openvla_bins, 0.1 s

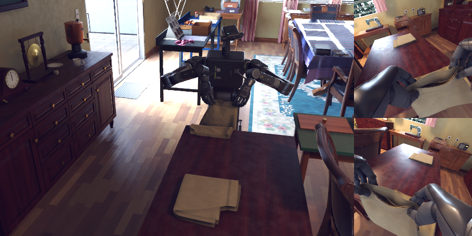R 233 -101 2148, 39 86 33, -21 43 -88, 0, tips 17 41 123, 24 55 126, 4 55 125, -13 48 121, -28 50 110. L 367 -88 2122, -40 78 48, 22 -43 88, 0, tips 18 -41 123, 25 -57 126, 5 -55 126, -12 -50 122, -28 -52 109. Base. Camera 1026, 0 -90 -44

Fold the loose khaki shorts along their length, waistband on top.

126 134 123 128 128 128 0 128 128 128 128 128 128 128 128 128 128 128 128 128 128 128 127 134 122 128 128 128 0 128 128 128 128 128 128 128 128 128 128 128 128 128 128 128 128 128 128
